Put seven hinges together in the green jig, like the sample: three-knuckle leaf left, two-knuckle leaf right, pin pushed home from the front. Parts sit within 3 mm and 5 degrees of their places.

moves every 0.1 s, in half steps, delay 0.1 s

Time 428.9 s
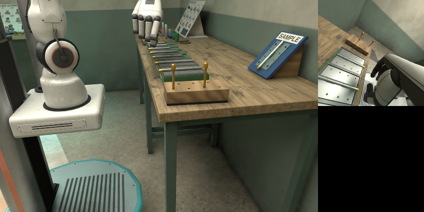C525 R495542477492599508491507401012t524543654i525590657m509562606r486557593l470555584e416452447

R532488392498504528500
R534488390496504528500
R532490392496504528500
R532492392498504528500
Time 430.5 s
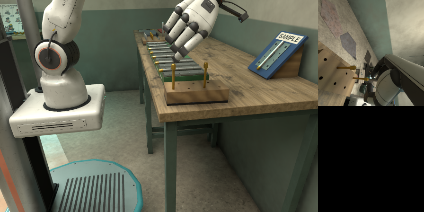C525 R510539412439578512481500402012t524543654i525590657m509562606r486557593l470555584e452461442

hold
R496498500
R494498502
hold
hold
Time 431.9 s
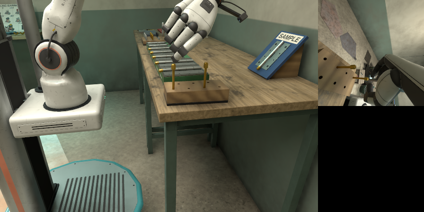C525 R510539412439578512481500402012t524543654i525590657m509562606r486557593l470555584e451461442

R490524493
R492520496
R494514498
R496508500
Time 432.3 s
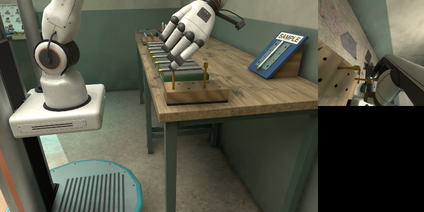C525 R508545410440579512480500402012t524543654i525590657m509562606r486557593l470555584e451461442

hold
hold
Rt500502500i500497500
Rt500505500i500495500
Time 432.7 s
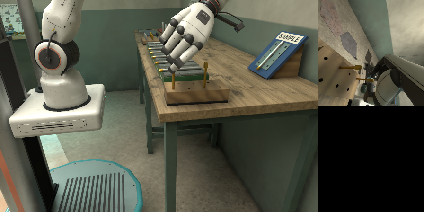C525 R508546410440579512481500402011t524543654i525590657m509562606r486557593l470555584e451461442

hold
Ri501495500
Rt500502500i501495500
Ri501495500
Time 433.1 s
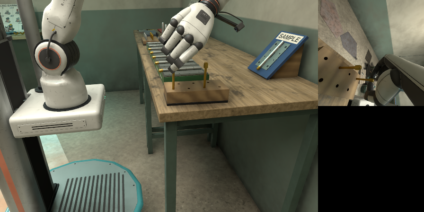C525 R508546410440579512481500402004t524548654i525585657m509562606r486557593l470555584e451461442

Rt500502500i500495500
Rt500503500i500495500
Rt500499500i500499499
Rt501504498i501495497m500500498r500501498l500500498
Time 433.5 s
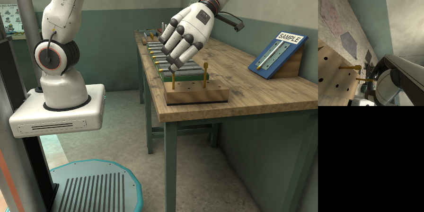C525 R508546410440579512481500402000t524549655i526580658m509562606r486557593l470555584e451461442

Rt501509495i502491494m500499495r500500496l501500496
Rt501513494i502488493r500500496l501501496
Rt501512495i502489494m500500495r500500496l501501496
R498492498t501512495i502488494m500500495r500500496l501501496
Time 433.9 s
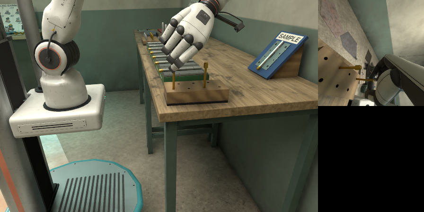C525 R508546410440579512481500402000t524551653i526579656m509561600r486557589l470556580e451461442

R498486498r500501496
R496478500m500500496r500501496l500501497
R496476500m500500496r500501496l500501497
R498484500
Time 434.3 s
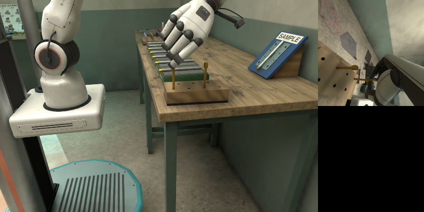C525 R507543410440579512481500402000t524551653i526579656m509562595r486558585l470557576e450460442

Rm500500496r499501497l500501497
hold
Rm500501497r499502498l500501498
R498496500
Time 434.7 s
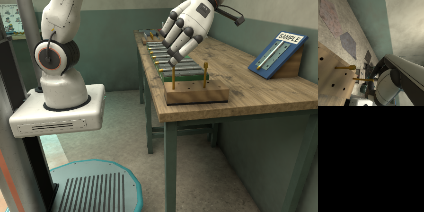C525 R507541410440579512481500402000t524551653i526579656m510562590r486559581l469559573e449460442

R498484500i502489494m500502498r500502499l500501499
R500472500
R500460500
R498456500
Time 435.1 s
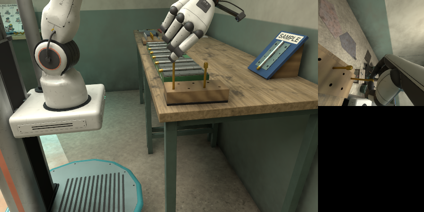C525 R508537410440579512481500402000t524551653i526579656m509564589r486560580l469560572e449460442

R492456508500498494500
R487458523499498486500
R479468545499496474500
R470482566500494464500
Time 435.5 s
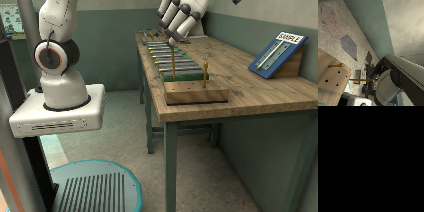C525 R506529413446584511482501402000t524551653i526579656m509564589r486560580l469560572e443457443

R461490586500494458500
R458494599500494460500
R458494605500496466500
R460496600500496470500
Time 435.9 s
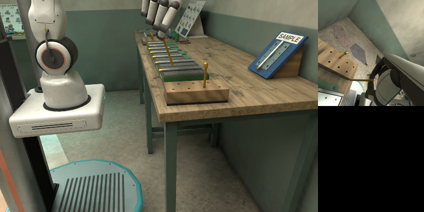C525 R500528433472596507488504401000t524551653i526579656m509564589r486560580l469560572e418452445

R462496600501496474500
R460496602503498476500
R462498602503498480500
R464500600503498482500
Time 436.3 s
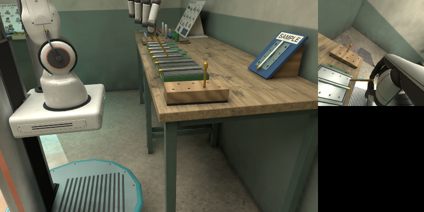C525 R492528458495600505492505400000t524551653i526579656m509564589r486560580l469560572e403453439

R464500602503498482500
R462498602503496482500
R462498602503496484500
R464500602503496486500
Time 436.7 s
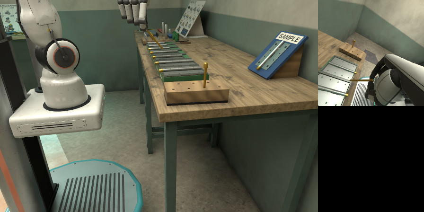C525 R485528477508600504494505400000t524551653i526579656m509564589r486560580l469560572e404453436

R464500602503498486500
R464500602503498486500
R464502602503496486500
R464504602503496484500
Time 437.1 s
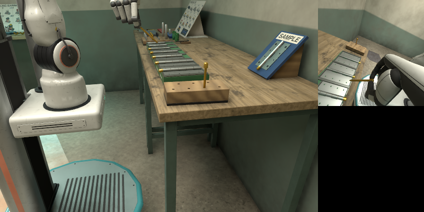C525 R478528499520598504497505400000t524551653i526579656m509564589r486560580l469560572e410452440

R464506604503496482500
R466508600503496484500
R464512602503496482500
R464514600503496480500
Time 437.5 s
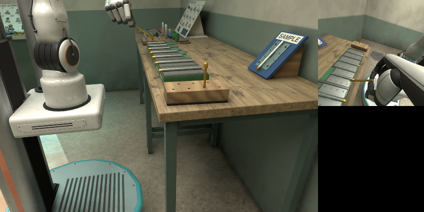C525 R471529522533594504499505400000t524551653i526579656m509564589r486560580l469560572e416452453

R464518602503494480500
R464522598503494480500
R464530598503494476500
R464536598503494474500
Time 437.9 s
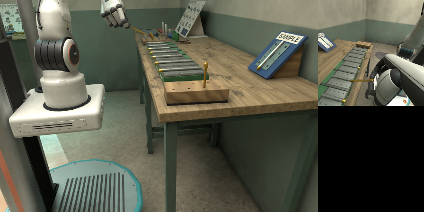C525 R463533543548588505503504400000t524551653i526579656m509564589r486560580l469560572e416456471

R465546594502494472500
R467556588502492470500
R472568578502492466500t503512495r499501499
R476580569500492464500
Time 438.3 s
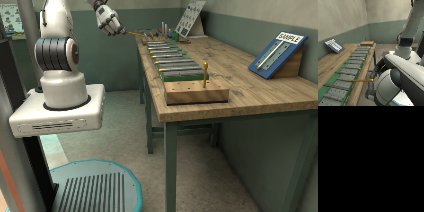C525 R457543563566575507507503400000t524551653i526579656m509564589r486560580l469560572e412465491

R487578553500492470500
R498570540501492476500
R511552525501494486500
R519536513502496494500
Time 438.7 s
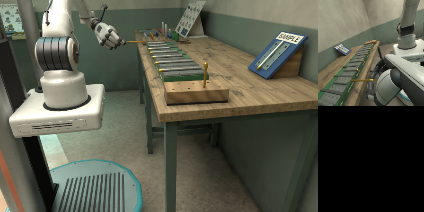C525 R455558574580559509511500401000t524551653i526579656m509564589r485561579l469560572e406479508

R516516505502498498500
hold
hold
hold
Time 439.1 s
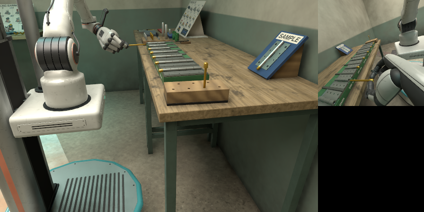C525 R458561576582557510511500401000t524551653i526579656m509564589r485561579l469560572e407482511

hold
hold
R502500498
hold
hold
R502498498
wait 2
